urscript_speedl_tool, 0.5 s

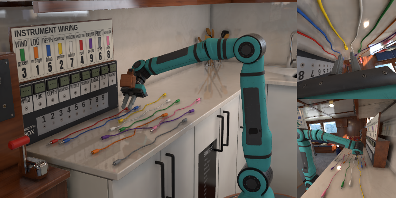R -114 481 1727, -33 65 -69, 90 0 -43, 23. Camera 541, -1 25 97, 100 2 0

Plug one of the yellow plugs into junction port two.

speedl(in_tool([-0.007, 0.000, 0.049, -0.02, 0.00, -0.01]), a=5)
rq_move(203)
